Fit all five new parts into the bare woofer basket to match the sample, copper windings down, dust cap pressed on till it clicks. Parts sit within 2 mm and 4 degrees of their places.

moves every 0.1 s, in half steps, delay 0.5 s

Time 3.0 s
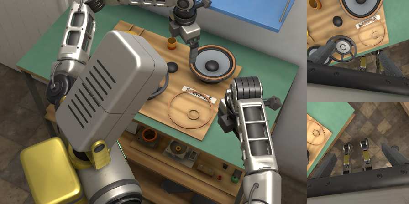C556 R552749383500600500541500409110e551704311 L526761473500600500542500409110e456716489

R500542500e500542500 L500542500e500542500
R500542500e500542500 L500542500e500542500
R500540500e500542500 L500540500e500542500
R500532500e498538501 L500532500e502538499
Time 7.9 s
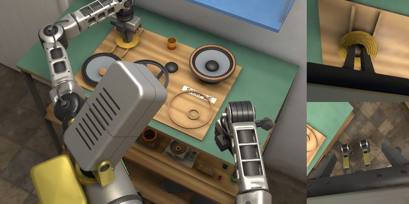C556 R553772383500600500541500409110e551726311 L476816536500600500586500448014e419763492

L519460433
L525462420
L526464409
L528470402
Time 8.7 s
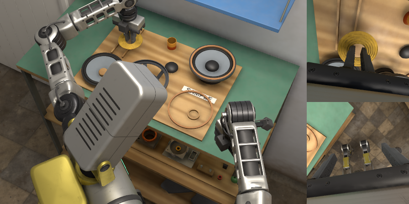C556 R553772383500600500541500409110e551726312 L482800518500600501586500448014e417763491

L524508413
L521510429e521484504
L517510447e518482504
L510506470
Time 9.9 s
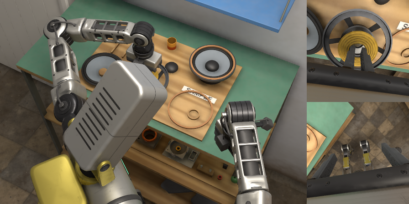C556 R553772383500600500541500409110e551726311 L494798476500600500586501448014e425758493

L500526500
L500522500
L500518500
L500514500
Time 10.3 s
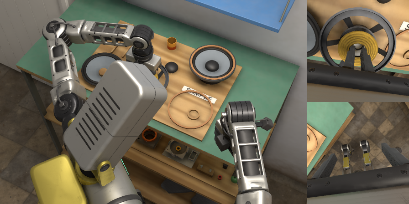C556 R553772383500600500541500409110e551726311 L494803476500600500586500448014e424759493

L500510500
hold
hold
L500502500500500500493
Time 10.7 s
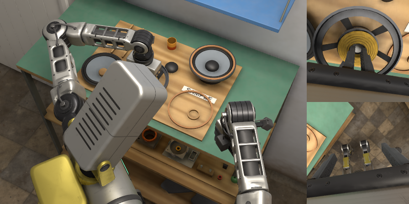C556 R553772383500600500541500409110e551726311 L494808476500600500586500448014e423760493

L500502500500500500493
hold
L500500500500500500495
hold
hold
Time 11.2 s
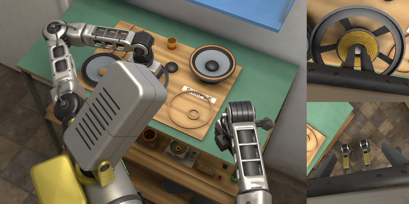C556 R553772383500600500541500409110e551726311 L494809476500600500586500448014e424760493

L500496500
L500490500
L500480500
L500472500
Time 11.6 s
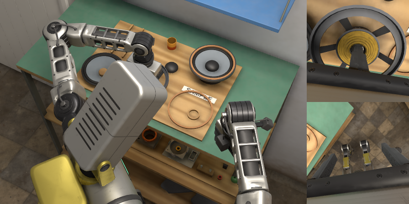C556 R553772383500600500541500409110e551726311 L494810476500600500586500448000e424760493

L491466505
L471460515
L448456527
L431456538
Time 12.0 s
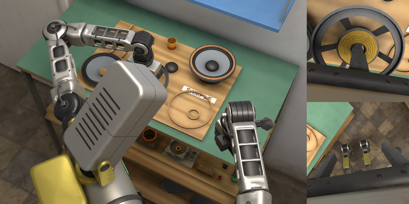C556 R553772383500600500541500409110e551726311 L493807476500600500586500448000e424760493

L425466540500500500540
L424480539500500500540
L425490540501500502540
L423502541501500502540e439526464
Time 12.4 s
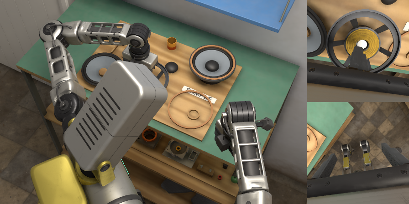C556 R553772383500600500541500409110e551726311 L487799479500600500586500448000e418761491

L423516541500500503540e434514457
L434532536500500503515e441502457
L449542529e447494457
L467548520e462490466
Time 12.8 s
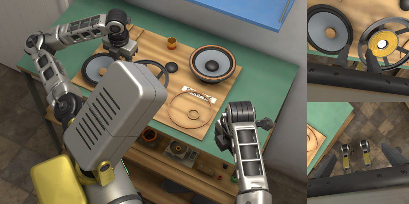C556 R553772383500600500541500409110e551726311 L471793488501600500586499448052e405769485

L481546512e475488477
L492528506e485490487
hold
hold
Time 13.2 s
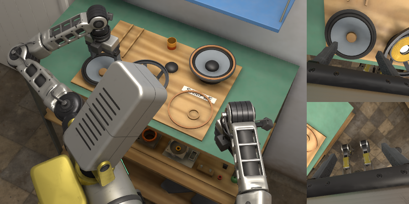C556 R553772383500600500541500409110e551726311 L456799496500600500585500448094e392770476

L502500499
hold
L502506499
L502514499
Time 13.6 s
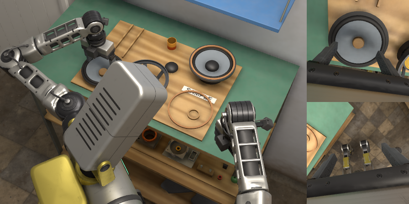C556 R553772383500600500541500409110e551726311 L453806497500600500586500448094e388768472

L502516499
L500516500
L500516500
L500514500
L500510500
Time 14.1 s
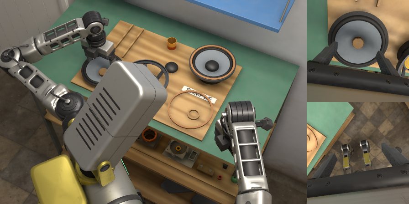C556 R553772383500600500541500409110e551726311 L454807497500600500585500448094e388768472

L500506500500500500516
L500504500
L500502500500502500500
hold
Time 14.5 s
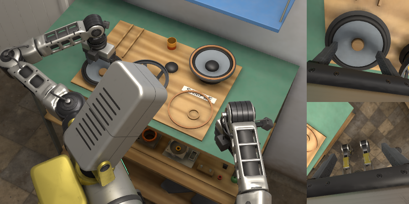C556 R553772383500600500541500409110e551726311 L454810497500600500586500448094e387768472

L500504500500498500500
hold
hold
L500500500
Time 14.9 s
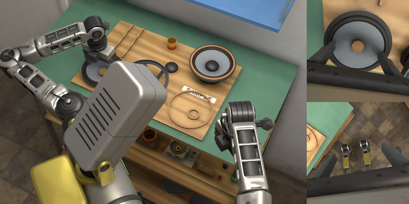C556 R553772383500600500541500409110e551726311 L454811497500600500585500448104e387768472

L500494500
L500484500
L500476500
L500470500
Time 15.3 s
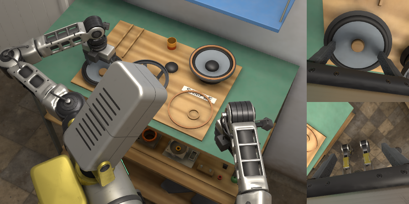C556 R553772383500600500541500409110e551726311 L454811497500600500586500448104e387768472

L501464502e505486506
Re499498498 L506444498e509468508
L515428491e517460515
L534428482e532472528
L552442473
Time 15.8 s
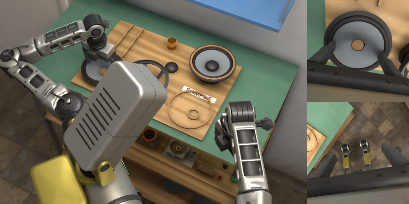C556 R553772383500600500541500409110e551726311 L454807497500600500586500448103e388768472

L568462463
L581480458
L587502453
L589518452
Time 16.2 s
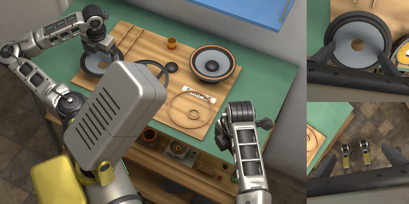C556 R552771383500600500541500409110e551726311 L456794496500600500586500449103e392761476

L584530455
L572538460
L555538470
L539534478
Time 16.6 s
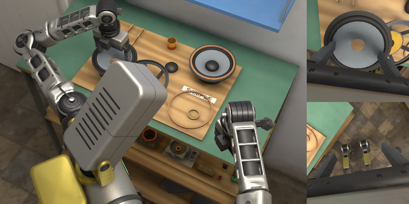C556 R552772383500600500541500409110e551726311 L472787487500600500586500448103e409762488

L521520489
hold
L500500500
hold
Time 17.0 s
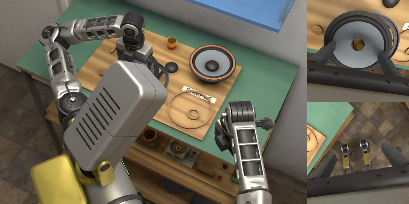C556 R553772383500600500541500409110e551726311 L490794478499600500586501448104e425764494

hold
hold
hold
hold
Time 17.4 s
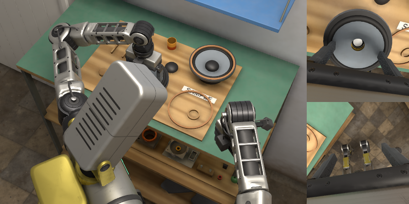C556 R553772383500600500541500409110e551726311 L494797476500600500586500448104e428765494

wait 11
L500502500
L499506498
L499510498
L499512498
L500510500
L500508500
L500506500
L500504500
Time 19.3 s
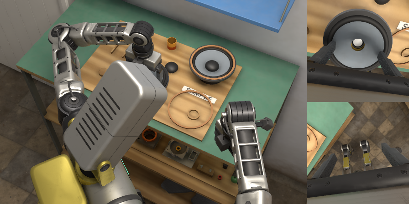C556 R553772383500600500541500409110e551726311 L493798476500600500586500448104e427765494

hold
hold
hold
hold
